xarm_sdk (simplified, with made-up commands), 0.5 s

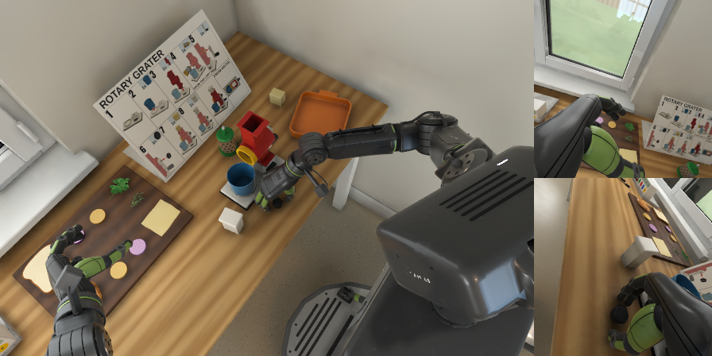R 418 -148 15, 0 1 -100, 55 83 1, 45, tips 15 17 124, 24 77 125, 6 77 125, -10 40 66, -21 39 60. L 526 213 377, 30 -76 -58, -93 -38 1, 81, tips 16 2 125, 24 -95 126, 6 -95 125, -10 -40 66, -21 -39 60. Base. Camera 132 189 1003, 32 -34 -88, -80 -59 -6
right.set_servo_cartesian([417.6, -147.8, 14.6, 179.7, -0.5, 146.5])
right.set_gripper_position(403)
right.move_thumb(14.9, 16.9, 123.9)
right.move_index(24.1, 77.3, 125.0)
right.move_middle(6.5, 77.4, 124.8)
right.move_ring(-9.9, 40.2, 66.1)
right.move_little(-21.0, 38.8, 59.9)
left.set_servo_cartesian([526.3, 212.5, 377.1, 179.2, -54.7, -67.3])
left.set_gripper_position(721)
left.move_thumb(15.5, 1.6, 124.9)
left.move_index(23.5, -94.7, 125.5)
left.move_middle(6.5, -94.9, 125.2)
left.move_ring(-9.6, -40.2, 66.1)
left.move_little(-21.4, -39.0, 59.5)
base.move(0.0, 0.0, 0.0)

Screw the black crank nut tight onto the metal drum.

right.set_servo_cartesian([417.1, -147.5, 15.0, 179.6, -0.4, 146.5])
right.set_gripper_position(310)
right.move_thumb(14.9, 21.9, 123.9)
right.move_index(24.2, 71.5, 125.0)
right.move_middle(6.5, 71.6, 124.8)
right.move_ring(-10.2, 40.3, 65.4)
right.move_little(-20.7, 38.7, 59.9)
left.set_servo_cartesian([526.3, 212.5, 377.0, 179.2, -54.7, -67.3])
left.set_gripper_position(720)
left.move_middle(6.5, -94.7, 125.2)
left.move_little(-21.2, -39.1, 58.9)
